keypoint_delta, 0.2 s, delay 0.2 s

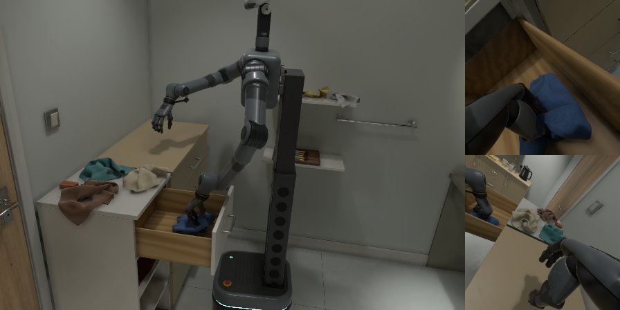R -339 645 1900, 0 100 0, -50 0 -86, 58, tips 17 10 123, 27 84 124, 6 84 124, -16 84 121. L -111 948 1474, 32 95 -6, 93 -32 -16, 4, tips 16 -33 124, 24 -54 126, 6 -54 126, -13 -50 121. Base. Camera 1735, 2 38 92, 100 -5 0

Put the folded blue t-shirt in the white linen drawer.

R500500500498500496503500504t500500500i500500500m500499499r500500500 L501499500551481491448517509t501524499i504467498m500470498r497469501 B500500500
